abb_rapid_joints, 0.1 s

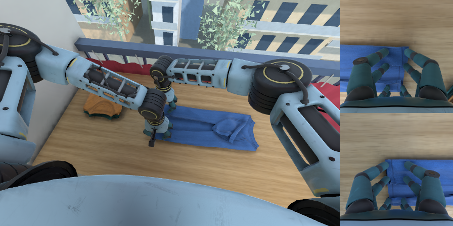R joints 85 -5 -107 67 -87 73 -18, 453 82 26, -2 0 -100, 0 -100 0, 31, tips 18 -23 131, 19 24 131, -19 24 131, -19 -24 131. L joints 95 32 -119 126 75 -66 6, 325 86 25, 3 0 -100, 1 100 0, 31, tips 19 23 131, 19 -24 131, -19 -24 131, -19 24 131. Torso joints 679. Base. Head 8 60. Camera 120 10 562, 49 7 -87, 14 -99 0
T_ROB_R: MoveAbsJ [85.0,-4.5,-106.6,67.2,-87.2,73.3,-17.9], vmax, fine, tool0;
T_ROB_R: g_MoveTo 30.8;
T_ROB_R: Set_thumb [18.5,-23.3,131.1];
T_ROB_R: Set_index [18.6,23.7,131.3];
T_ROB_R: Set_middle [-18.6,23.8,131.4];
T_ROB_R: Set_ring [-18.6,-24.0,131.2];
T_ROB_L: MoveAbsJ [95.3,32.5,-119.4,126.4,75.4,-66.1,5.9], vmax, fine, tool0;
T_ROB_L: g_MoveTo 31.0;
T_ROB_L: Set_thumb [18.6,23.5,130.8];
T_ROB_L: Set_index [18.6,-23.7,131.2];
T_ROB_L: Set_middle [-18.6,-23.7,130.7];
T_ROB_L: Set_ring [-18.6,23.9,130.9];
Set_torso [678.6];
Set_base [0.0,0.0,0.0];
Set_head [8.1,60.1];

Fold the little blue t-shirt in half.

T_ROB_R: MoveAbsJ [84.7,-4.2,-107.2,68.1,-88.0,72.5,-17.2], vmax, fine, tool0;
T_ROB_R: g_MoveTo 30.9;
T_ROB_R: Set_thumb [18.4,-22.9,131.0];
T_ROB_R: Set_index [18.6,23.8,131.2];
T_ROB_R: Set_middle [-18.6,23.9,131.4];
T_ROB_R: Set_ring [-18.6,-24.1,131.1];
T_ROB_L: MoveAbsJ [94.7,32.5,-119.7,125.8,75.3,-65.7,5.4], vmax, fine, tool0;
T_ROB_L: g_MoveTo 31.1;
T_ROB_L: Set_thumb [18.5,23.6,130.8];
T_ROB_L: Set_index [18.6,-23.8,131.1];
T_ROB_L: Set_middle [-18.6,-23.8,130.7];
T_ROB_L: Set_ring [-18.6,24.0,130.8];
